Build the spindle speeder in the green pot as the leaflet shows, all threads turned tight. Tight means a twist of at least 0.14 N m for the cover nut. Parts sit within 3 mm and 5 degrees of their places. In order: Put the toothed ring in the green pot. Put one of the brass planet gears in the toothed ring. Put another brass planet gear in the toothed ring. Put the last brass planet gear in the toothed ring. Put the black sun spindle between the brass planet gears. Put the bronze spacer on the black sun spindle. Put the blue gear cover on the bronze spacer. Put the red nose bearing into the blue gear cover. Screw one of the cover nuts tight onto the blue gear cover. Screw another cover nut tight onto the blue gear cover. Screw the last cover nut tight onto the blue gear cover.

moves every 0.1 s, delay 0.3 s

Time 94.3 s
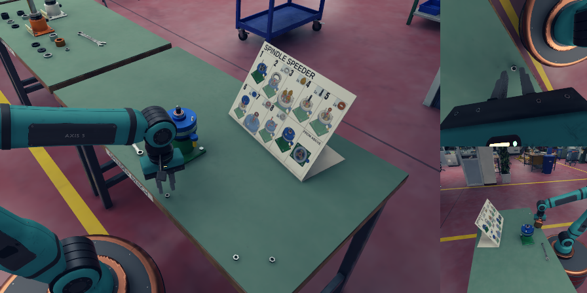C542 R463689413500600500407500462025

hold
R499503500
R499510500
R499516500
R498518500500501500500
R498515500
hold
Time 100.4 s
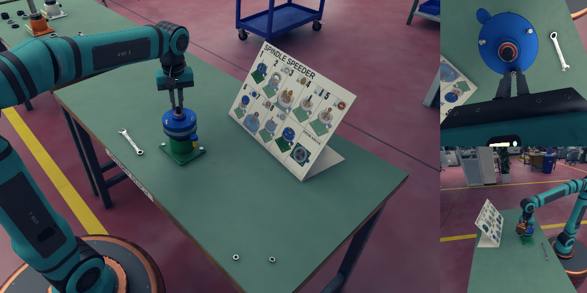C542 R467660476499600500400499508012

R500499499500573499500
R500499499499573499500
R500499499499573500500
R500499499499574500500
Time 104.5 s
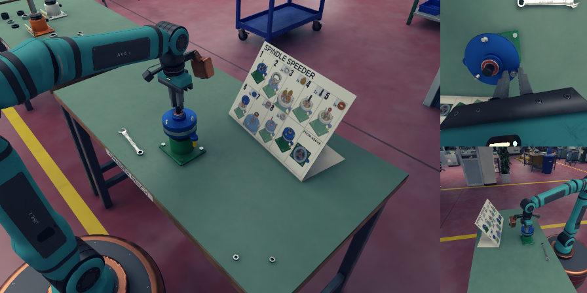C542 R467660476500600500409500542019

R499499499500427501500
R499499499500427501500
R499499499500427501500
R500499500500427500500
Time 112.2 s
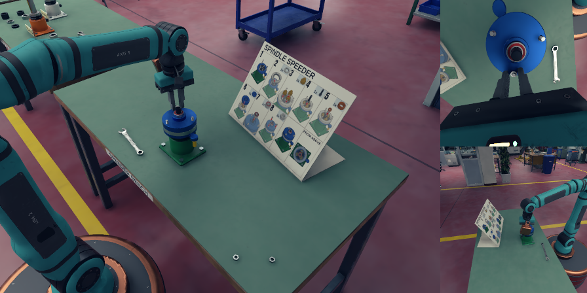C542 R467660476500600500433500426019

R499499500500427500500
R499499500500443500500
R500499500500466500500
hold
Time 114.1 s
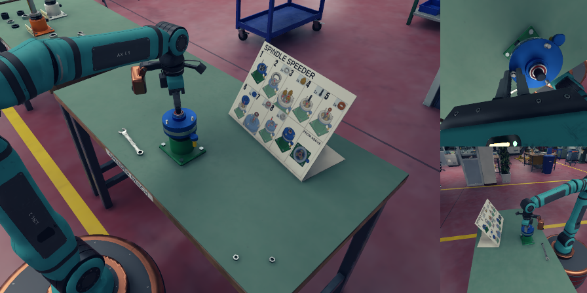C542 R467660476500600500496500400012

R499499499501573500500
R499499499500573500500
R500499500500573500500
R500499500500573499500
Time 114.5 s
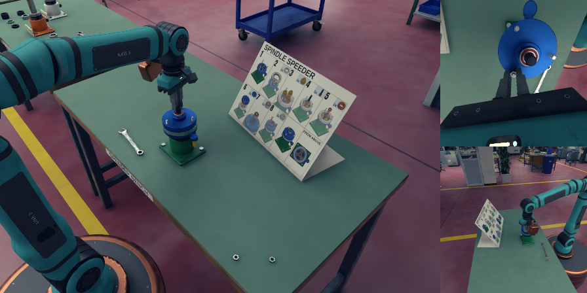C542 R467660476500600500424500435012

R500499500500574499500
R500499500500574499500
R500499500500574499500
R500499500500573499500
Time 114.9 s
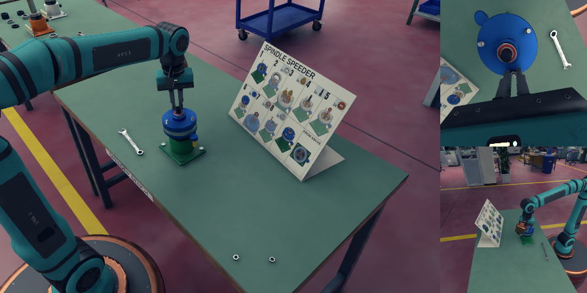C542 R467660476499600500400499501012

R500499500500573499500
R500499500500573499500
R500499499500573499500
R500499499500573499500
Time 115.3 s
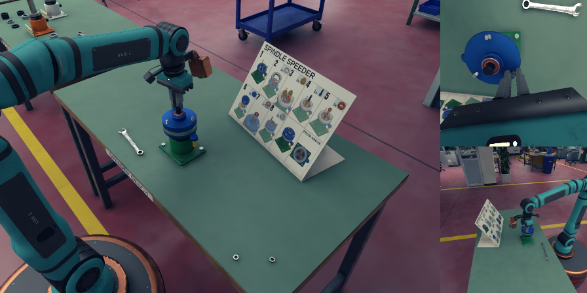C542 R467660476499600500434500575012

R500499499500574499500
R500499499499574500500
R500499499499574500500
R500499499499573500500
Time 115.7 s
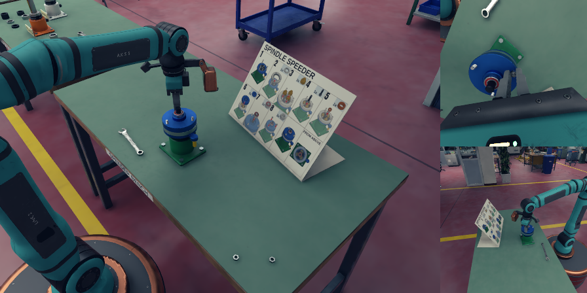C542 R467660476500600501510500599012

R500499499499573500500
R500499499500573500500
R500499499500574500500
R500499499500561500500
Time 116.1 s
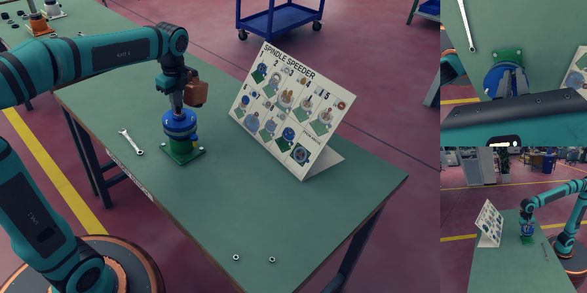C542 R467660477500600500586500551012

R500499499500539500500
hold
hold
hold
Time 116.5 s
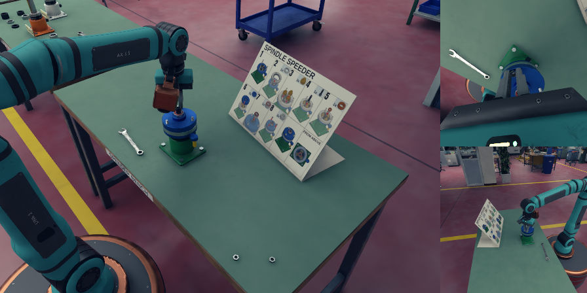C542 R467660477500600500598500483012

hold
R500499499500500500510
R500499499500500500507
R500499499500496500500
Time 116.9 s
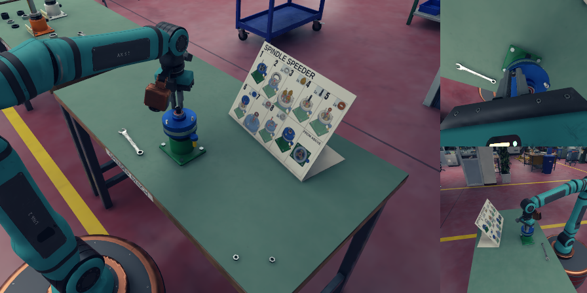C542 R467660477500600500597500478012

R499499499500477500500
R499499499500455500500
R499499499500438500500
R499498499500430500500
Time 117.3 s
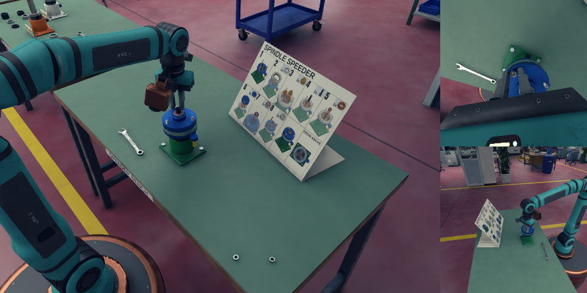C542 R467660476500600500599500484019

R499498499500427500500
R499499499500427500500
R500499499501426500500
R500499499501427500500
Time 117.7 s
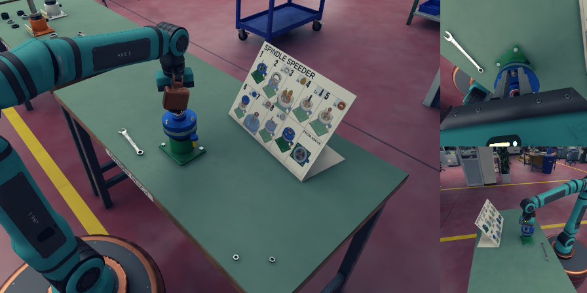C542 R467660476500600500584500554019

R500499499501426500500
R499499499500427500500
R499499499500427500500
R499499499501427500500
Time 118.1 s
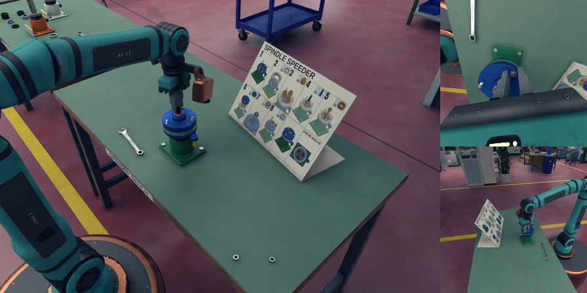C542 R467660476500600500517500599019

R500499499501426500500
R500499499501426500500
R500499499501426500500
R499499499500427500500
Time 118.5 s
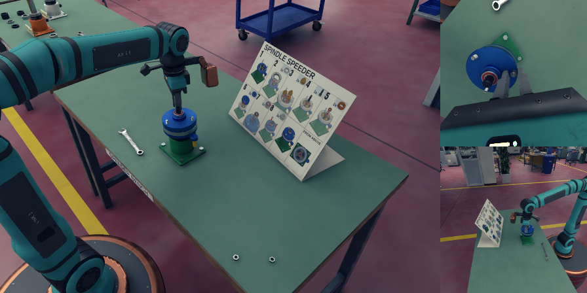C542 R467660476500600500439500579019

R499498499500427500500
R499498499500427500500
R500499499500427500500
R500499499500427501500
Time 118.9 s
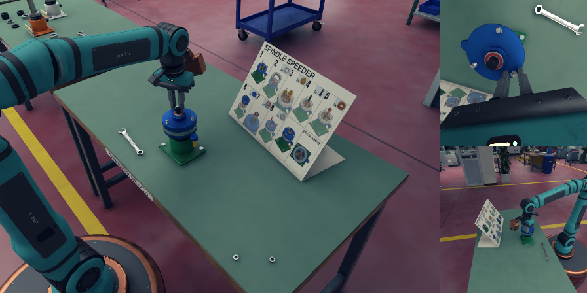C542 R467660476500600500402500518019

R500499499500426501500
R500499499500426501500
R499499500500426500500
R499499500500427500500
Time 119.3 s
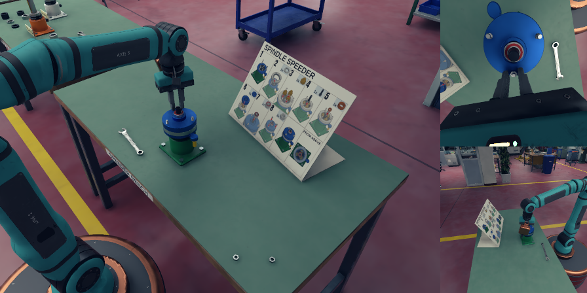C542 R467660476500600500427500432019

R499499500500428500500
R500499499500445500500
hold
R499499499500487500500
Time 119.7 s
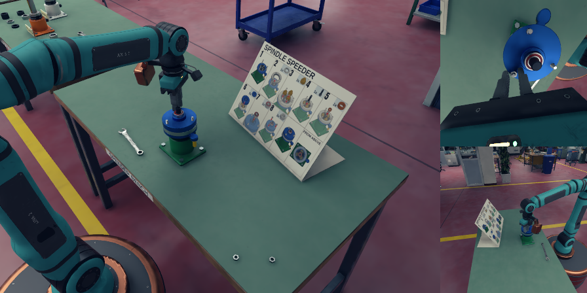C542 R467660476500600500501500400019

R499499499
hold
hold
R500499499500500500489
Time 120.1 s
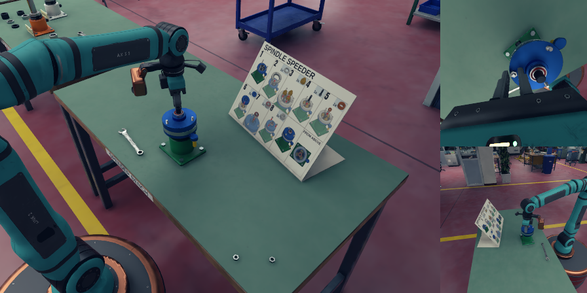C542 R467660476500600500529500404019

hold
hold
hold
R500499499500509500500
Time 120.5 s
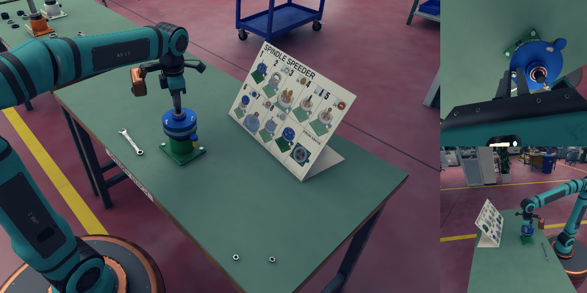C542 R467660476500600500529500404012

R500499499500530500500
R500499499500551500500
R500499499500566500500
R500499499500571500500
R500499499500573500500
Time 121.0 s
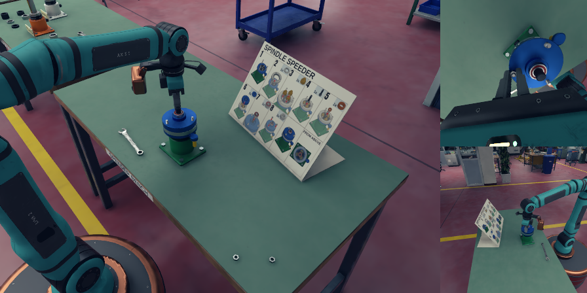C542 R467660476500600500494500400012

R500499499500573500500
R500499499500574499500
R500499499500574499500
R500499499500574499500
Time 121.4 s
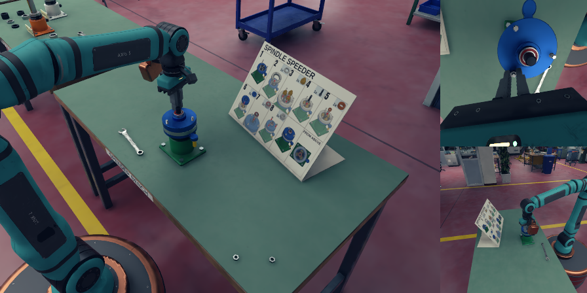C542 R467660476499600500430499428012

R500499499500573499500
R500499499500573499500
R500499499500573499500
R500499499500573499500
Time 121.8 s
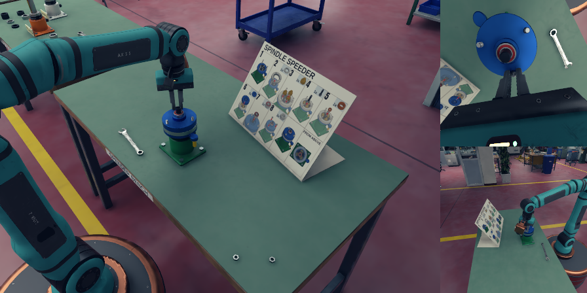C542 R467661476499600500400499504012

R500499499500573499500
R500499499499574499500
R500499499499574499500
R500499499499574500500
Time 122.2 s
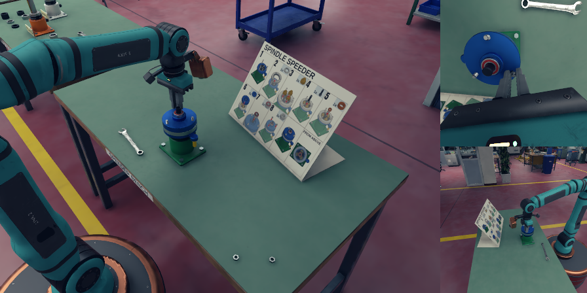C542 R467661476499600500435499576012

R500499499500573500500
R500499499500573500500
R500499499499573500500
R500499499499573500500
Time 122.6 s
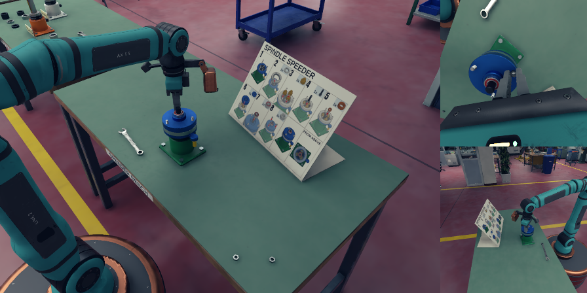C542 R467661476500600501523500597012

R500499499499574500500
R500499499499574500500
R500499499499574500500
R500499499500568500500
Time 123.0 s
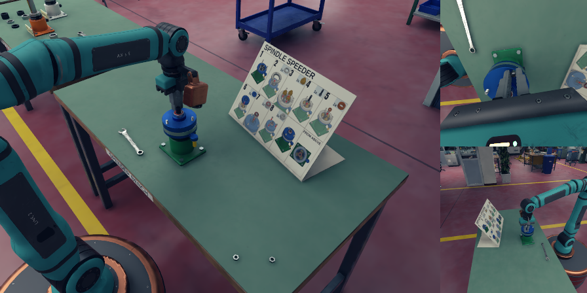C542 R467661476500600500587500549012

R500499499500548500500
hold
hold
hold
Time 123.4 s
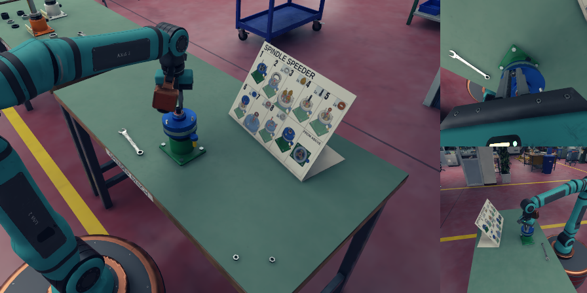C542 R467661476500600500599500485012

hold
R500498499500500500510
R500498499500500500507
hold
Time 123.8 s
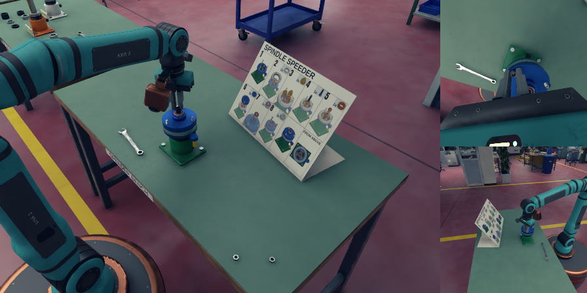C542 R467661476500600500597500477012

R499499499500485500500
R499499499500463500500
R499499499500443500500
R499499499500432500500
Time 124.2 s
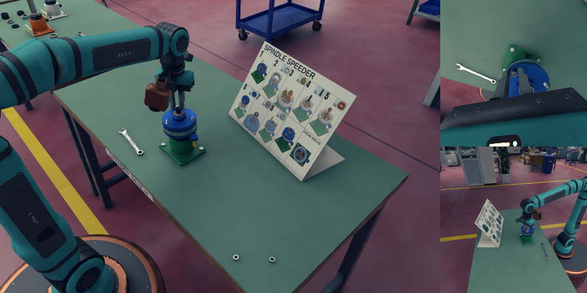C542 R467660476500600500598500480019

R500499499500428500500
R500499499500427500500
R500499499501426500500
R499499499501426500500
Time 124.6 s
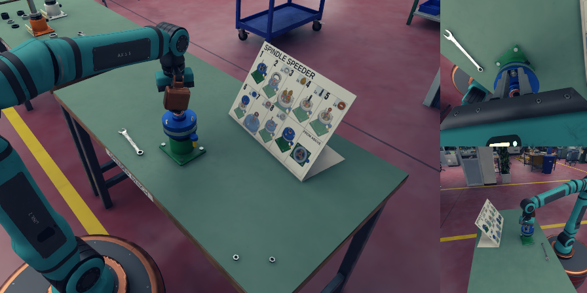C542 R467661476500600500588501547019

R499499499501426500500
R499499499501427500500
R499499500501427500500
R499499499501427500500
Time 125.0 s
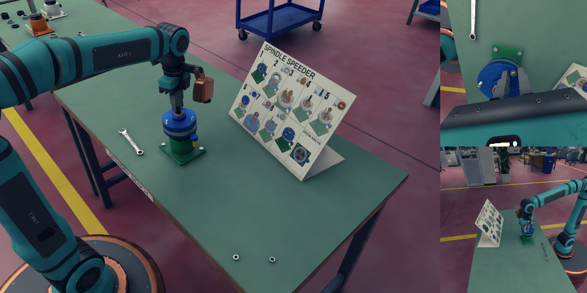C542 R467661476500600500525500597019

R500499499500426499500
R500499499500426499500
R500499499500427500500
R499499499500427501500
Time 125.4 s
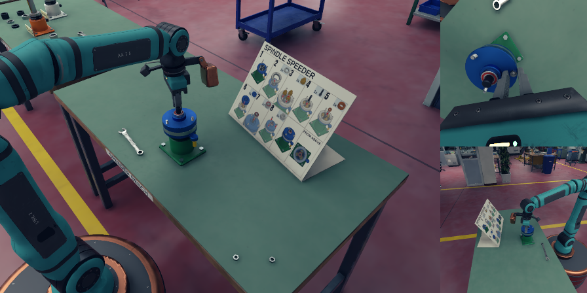C542 R467661476500600500445500584019

R499499499500427501500
R499498499501426500500
R500498499501426500500
R500499499501427500500
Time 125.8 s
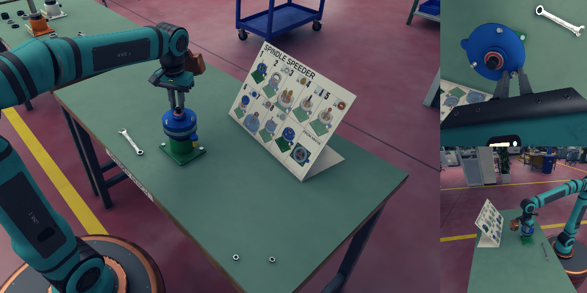C542 R467661476500600499401500516019

R500499499500427501500
R500499499500427501500
R499499499500426500500
R499499499500426500500
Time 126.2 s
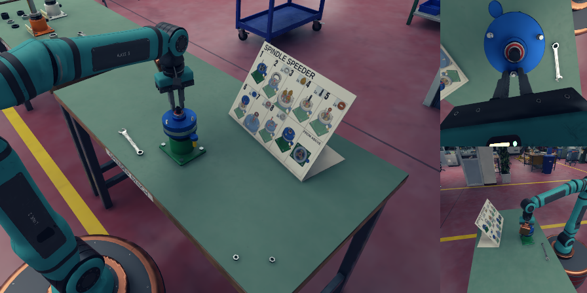C542 R467661476500600500428500430019

R499499499500427500500
R500499500500437500500
R500499500500459500500
hold
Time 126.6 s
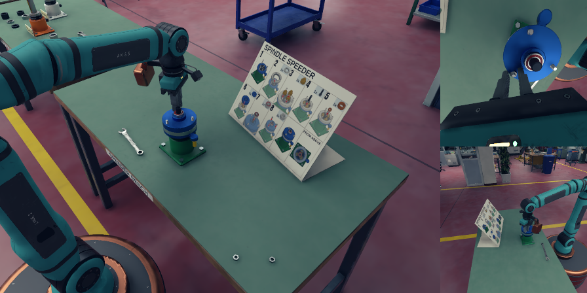C542 R467661476500600500503500400019

hold
hold
hold
R499499499500500500481
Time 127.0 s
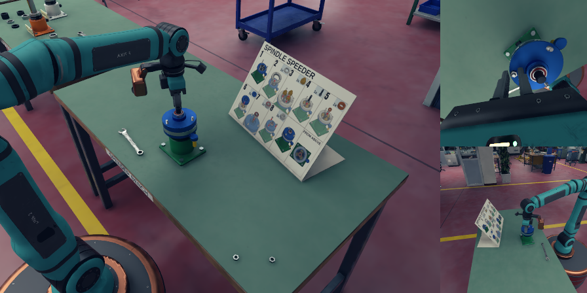C542 R467661476500600500529500404019

hold
hold
hold
R499499499500502500500
R499499499500521500500
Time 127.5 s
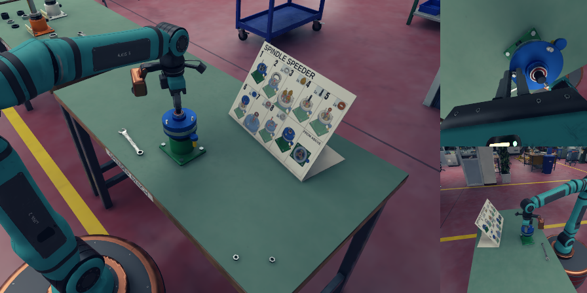C542 R467661476500600500529500404012

R499499499500543500500
R499499499500561500500
R499499499500569500500
R499499499500572500500
R499499499500573500500
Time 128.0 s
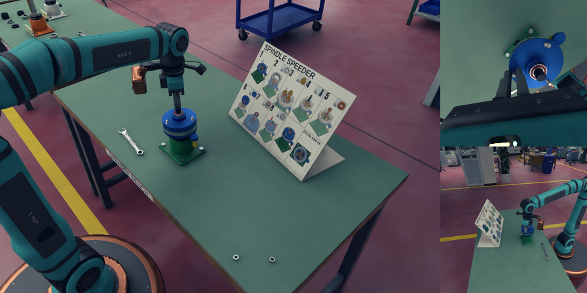C542 R467661476500600500492500400012

R499499499500573500500
R499499500500573500500
R499499500500573500500
R500499500500574500500
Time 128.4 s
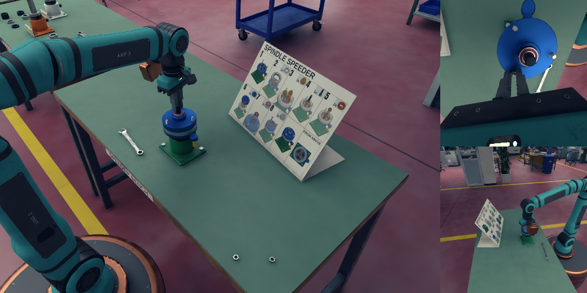C542 R467661476500600500422500437012

R500499500500574500500
R500499500500574500500
R500499500500573500500
R500499500500573499500
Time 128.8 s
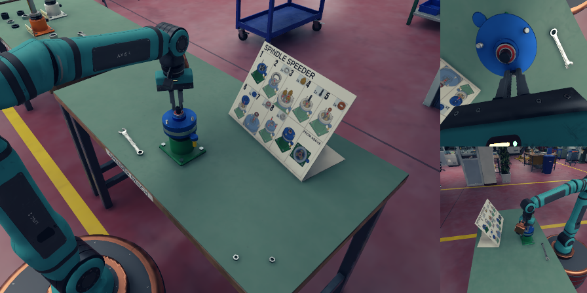C542 R467661476500600500401500516012

R500499500500573499500
R500499500500573499500
R500499500500573499500
R500499499500573500500
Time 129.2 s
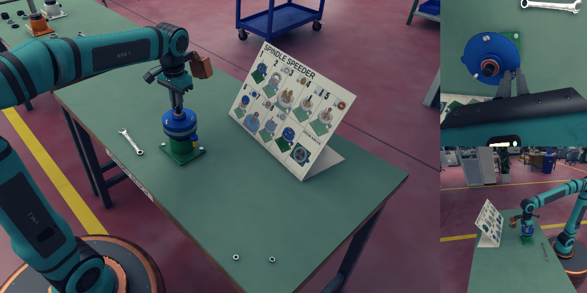C542 R467661476500600500436500577012

R500499499500573500500
R500499499500572500500
R500499499499563500500
R500499499499552500500
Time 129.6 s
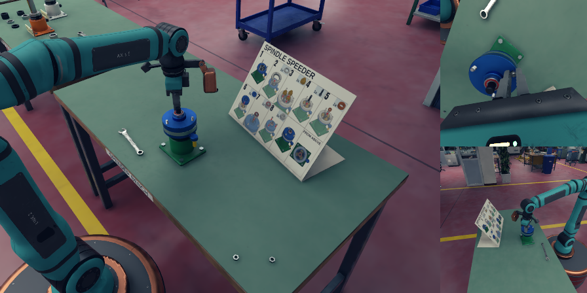C542 R467661476500600500524500597012

R500499499499537500500
R500499499500526500500
R500499499500515500500
hold
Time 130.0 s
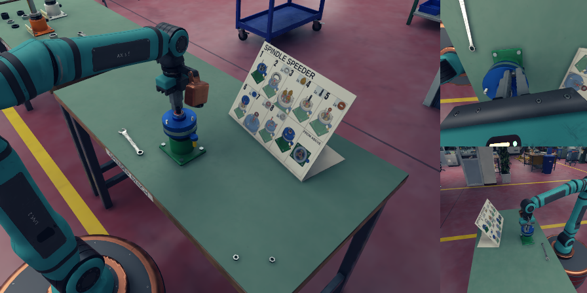C542 R467661476500600500574500568012

hold
hold
hold
R500499499500501500510
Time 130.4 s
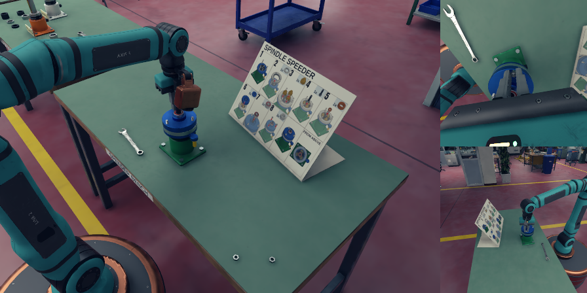C542 R467661476500600500584500555012

hold
hold
R500499499500501499500
R499494499
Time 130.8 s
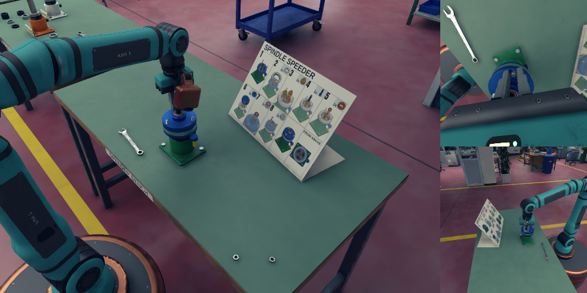C542 R467661476500600500584500554022

R499485499500500500500
R501471496500497500500
R504456489500492500500
R509451475500486500500
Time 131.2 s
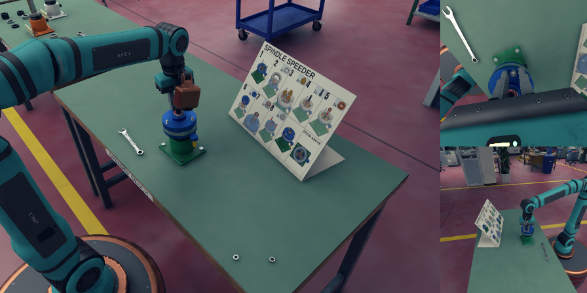C542 R467659476500600500585500553022

R516458457500481500500
R522475441500477500500
R526494431500473500500
R527510426500470500500
